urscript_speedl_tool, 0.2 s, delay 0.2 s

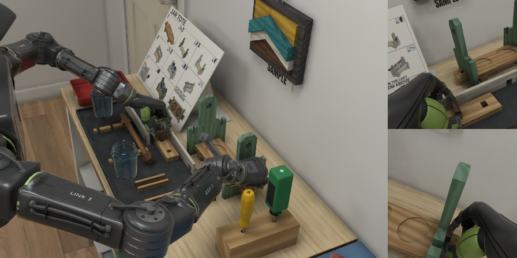R 160 859 987, 2 90 43, 89 -21 41, 12, tips 17 29 124, 16 66 125, 6 45 63, -10 43 56, -22 42 51. L -84 862 1214, 30 91 -27, -90 18 -40, 13, tips 15 -27 124, 16 -66 125, 6 -43 73, -10 -40 65, -21 -39 59. Base. Camera 916, 1 57 82, 100 -2 0

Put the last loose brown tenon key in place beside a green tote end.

speedl(in_tool([0.000, 0.000, 0.000, 0.00, 0.00, 0.00]), a=5) # right
rq_move(255) # right
set_thumb([0.000, 0.000, 0.000]) # right
set_index([0.000, 0.000, 0.000]) # right
set_middle([0.000, 0.000, 0.000]) # right
set_ring([0.000, 0.000, 0.000]) # right
set_little([0.000, 0.000, 0.000]) # right
speedl(in_tool([0.000, 0.000, 0.000, 0.00, 0.00, 0.00]), a=5) # left
rq_move(255) # left
set_thumb([0.000, 0.000, 0.000]) # left
set_index([0.000, 0.005, 0.000]) # left
set_middle([0.000, 0.000, -0.012]) # left
set_ring([0.001, 0.001, -0.012]) # left
set_little([-0.003, 0.000, -0.007]) # left
set_base([0.000, 0.000, 0.00])
